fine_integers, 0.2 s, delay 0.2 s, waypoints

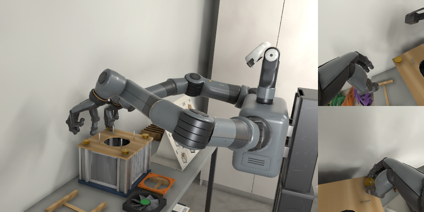R 692 38 193, 0 0 -100, 67 -74 0, 21, tips 15 27 123, 25 65 125, 6 64 124, -13 42 57. L 639 321 283, 0 0 -100, -99 -13 0, 44, tips 17 -17 123, 26 -77 124, 6 -77 125, -13 -40 67. Base. Camera 61 1182 697, 32 -90 -29, -94 -35 6
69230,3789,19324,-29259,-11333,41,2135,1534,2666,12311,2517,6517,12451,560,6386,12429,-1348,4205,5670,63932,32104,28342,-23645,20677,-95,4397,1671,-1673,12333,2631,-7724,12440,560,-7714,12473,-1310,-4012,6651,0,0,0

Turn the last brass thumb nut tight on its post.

69265,4016,19465,-28805,-12471,73,2121,1498,2624,12311,2519,6602,12423,560,6505,12433,-1335,4205,5662,63982,32117,28306,-23654,20681,-103,4332,1681,-1691,12333,2585,-7734,12436,560,-7663,12466,-1331,-4018,6605,6,1,5
